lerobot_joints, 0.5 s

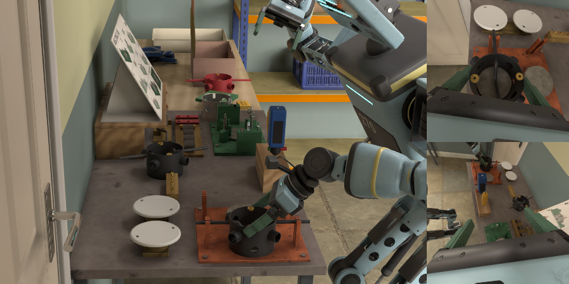R joints 65 81 23 134 -54 85 -25, 324 -281 1171, 45 61 -64, 89 -24 40, 110. L joints 120 75 -99 124 -122 44 39, 543 300 897, 65 -27 -71, -39 -92 -1, 106. Torso joints 362. Camera 950 1637 1630, -21 -91 -37, -98 22 2
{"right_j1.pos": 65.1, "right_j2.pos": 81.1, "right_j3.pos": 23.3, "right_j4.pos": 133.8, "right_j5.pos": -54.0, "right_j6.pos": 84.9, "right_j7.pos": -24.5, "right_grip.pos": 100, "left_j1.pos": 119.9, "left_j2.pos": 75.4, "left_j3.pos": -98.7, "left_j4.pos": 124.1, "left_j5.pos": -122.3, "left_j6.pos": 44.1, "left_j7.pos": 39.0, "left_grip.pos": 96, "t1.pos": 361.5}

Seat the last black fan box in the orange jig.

{"right_j1.pos": 65.1, "right_j2.pos": 81.0, "right_j3.pos": 23.3, "right_j4.pos": 133.8, "right_j5.pos": -54.0, "right_j6.pos": 84.9, "right_j7.pos": -24.5, "right_grip.pos": 100, "left_j1.pos": 120.3, "left_j2.pos": 75.4, "left_j3.pos": -98.3, "left_j4.pos": 124.1, "left_j5.pos": -121.5, "left_j6.pos": 44.6, "left_j7.pos": 38.6, "left_grip.pos": 100, "t1.pos": 361.5}
